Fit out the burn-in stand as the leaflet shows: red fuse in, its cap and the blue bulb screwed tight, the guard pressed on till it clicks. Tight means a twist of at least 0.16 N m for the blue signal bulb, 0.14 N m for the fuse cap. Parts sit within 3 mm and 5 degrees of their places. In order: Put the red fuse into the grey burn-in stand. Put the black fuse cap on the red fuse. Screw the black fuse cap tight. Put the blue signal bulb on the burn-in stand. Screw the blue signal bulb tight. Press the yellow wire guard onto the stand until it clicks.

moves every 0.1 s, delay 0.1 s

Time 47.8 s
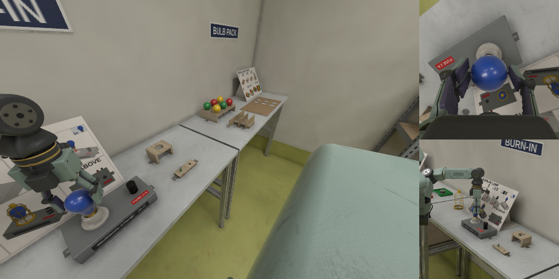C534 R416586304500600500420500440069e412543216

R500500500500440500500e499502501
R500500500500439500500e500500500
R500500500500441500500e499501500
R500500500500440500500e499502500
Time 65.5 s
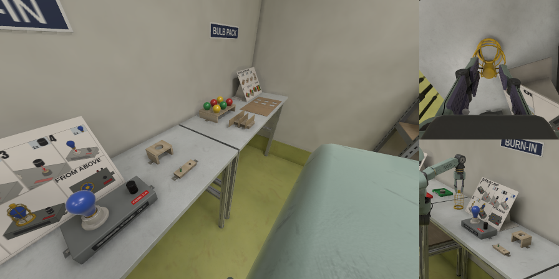C534 R339583243499600500444500583032e414551202

hold
hold
hold
hold
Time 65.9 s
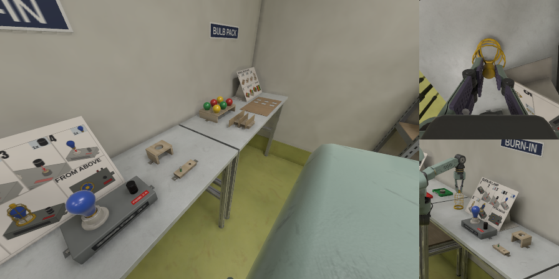C534 R339583244499600500444500583020e414551202

hold
R500494500
R500485500
R505474502501501501500
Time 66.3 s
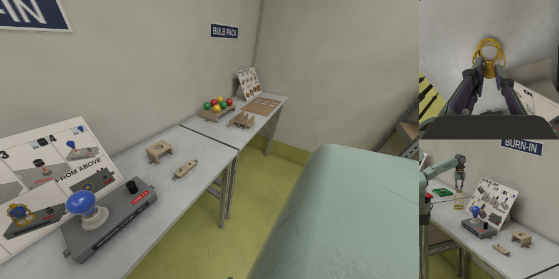C534 R339583243500600500444500583020e414550202

R512466503502502504500
R523463506503502506500
R534462511505502508500e519490475
R541466516506502508500e517500473
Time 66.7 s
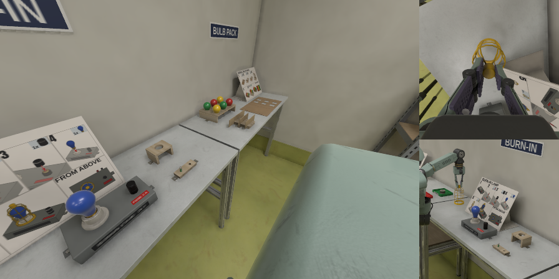C534 R345568245493600503446494584020e420544197

R544469519507503506500e516502476
R544475521507503503500e509504484
R543479523506503502500e506503490
R541482524505502500500
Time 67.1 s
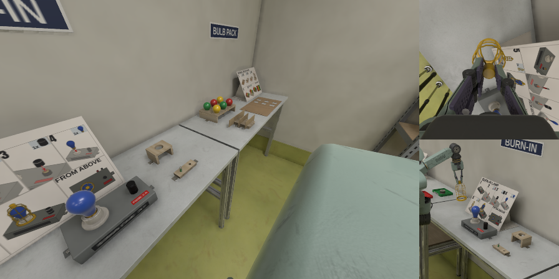C534 R361557252484598512450482585020e424545190

R541484526505502499500
R540485528504503498500e497499504
R539487529503503497500
R537488530503503496500e490499513
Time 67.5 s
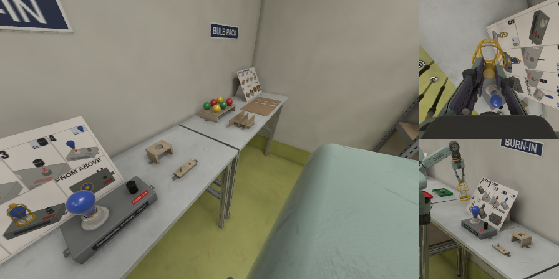C534 R378550263484597518453476585020e425544189

R537488531503503495500e491496515
R537488531502503495500e491495517
R537489531501503496500e491494520
R536489531501503496500
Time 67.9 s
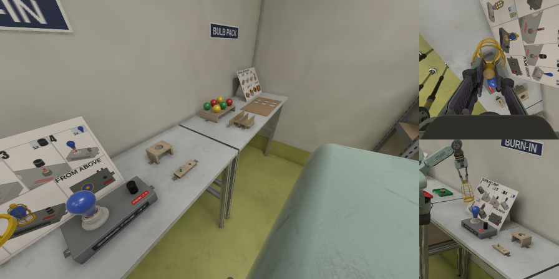C534 R395545277491597522455476586020e421542197

R535490531502503496500
R534491530502503496500
R530494527501503496500
R524498522
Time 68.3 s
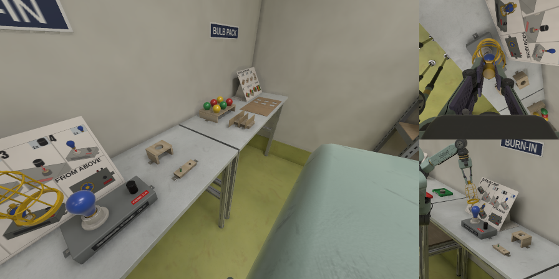C534 R409541289497597524458477588020e420537205

R517501516500502498500
R510503509
hold
hold
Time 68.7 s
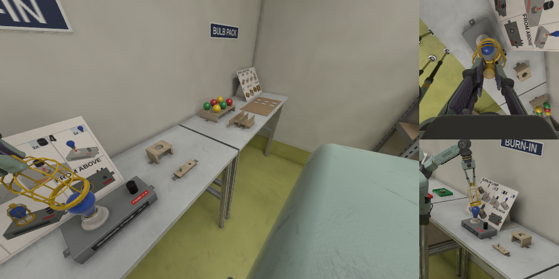C534 R416541295500597524459478589020e419536208

hold
R499507501499500500500
R498515504497500500500
R498523508494500500500
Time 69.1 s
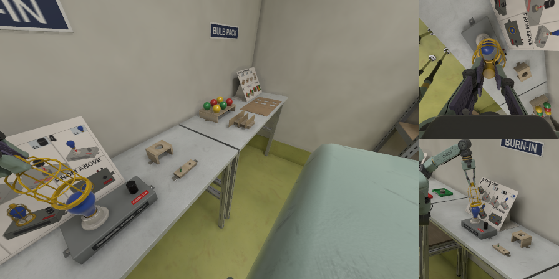C534 R416542295500597523459479589020e419536208

R500526512491500500500
R501530516488500500500
R501532517487500500500e496492523
R500534514490500501500
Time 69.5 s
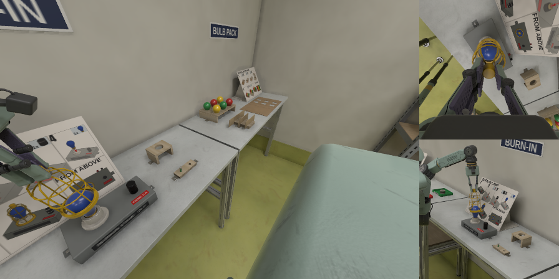C534 R415555301500600508459492591020e416535216

R500532508494500501500
R500528504
R500524501
R500519500
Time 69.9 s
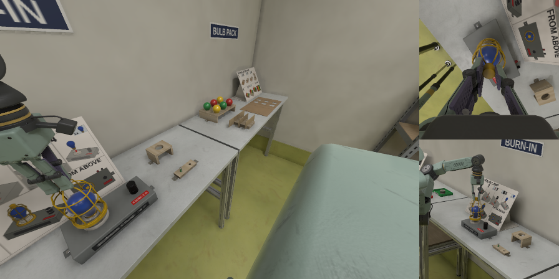C534 R415568304499600500459499591020e414538218

R500514499
R500510500
R500509500
R499512500
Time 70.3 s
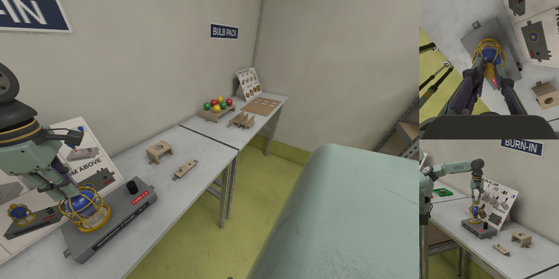C534 R415572304499600501459499591020e413539218

R499515500
R499515500
hold
hold
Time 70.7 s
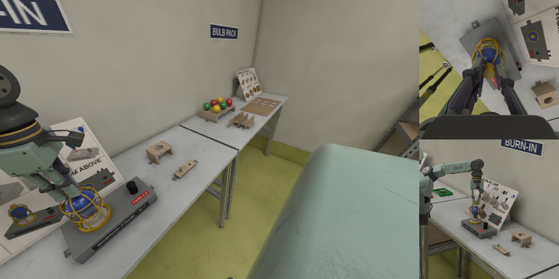C534 R415573304499600502459498591020e412540218

R499508499
R499502499
R499499499
R499497499
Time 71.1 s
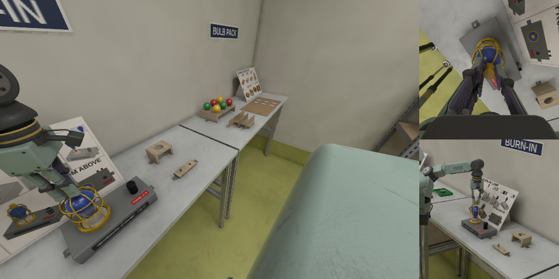C534 R416572304499600502459498591020e413540217

R499496499
hold
R499496499499500500500
hold
R499497499499500500522
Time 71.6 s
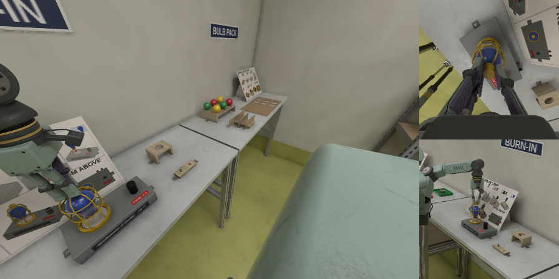C534 R416573304500600501459499591020e413539217

R499498499
R499498500
R500490501
R501477500500500500536
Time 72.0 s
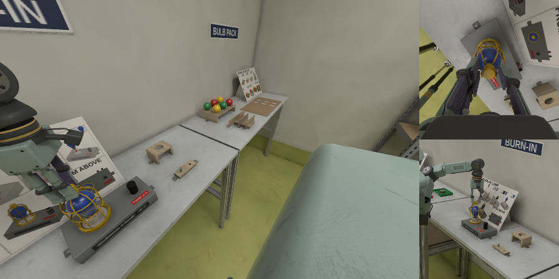C534 R415571304500600500459500591042e413539218

R507465499e510482505
R516461498
R533469497
R547480495e503494506
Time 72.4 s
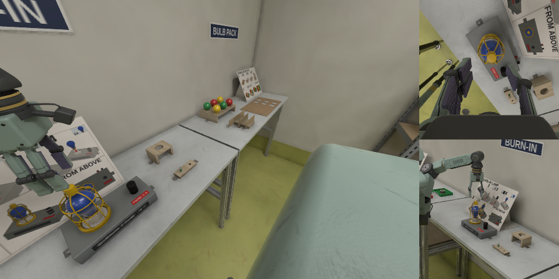C534 R420558303500600501459499591066e416533220

R553489494e501497506
R549495494
R537503496
R525508497e497503503
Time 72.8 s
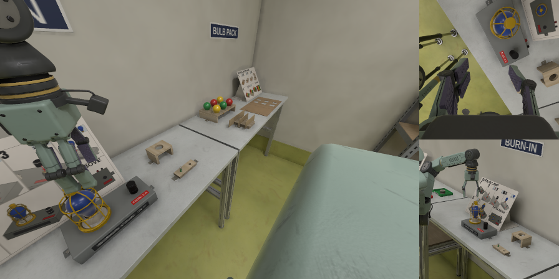C534 R441554301499600501459499591070e419529221

R511507499e494507505
hold
hold
hold
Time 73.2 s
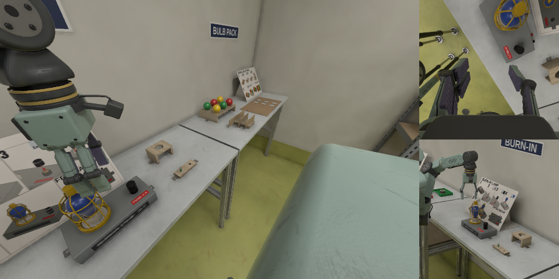C534 R444555301499600500459499591070e418530222

hold
hold
hold
hold
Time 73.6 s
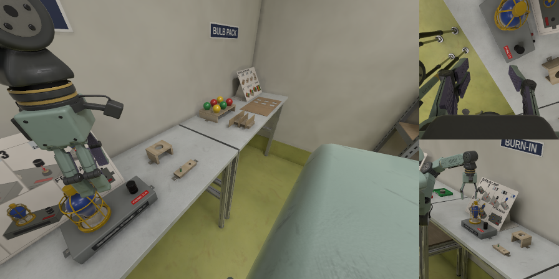C534 R444555301500600500459500591070e418530222

hold
hold
hold
hold
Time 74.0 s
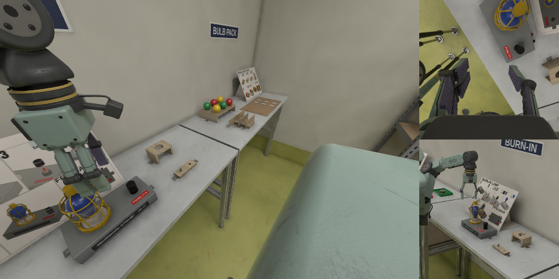C534 R444555301500600500459500591070e418530222

done
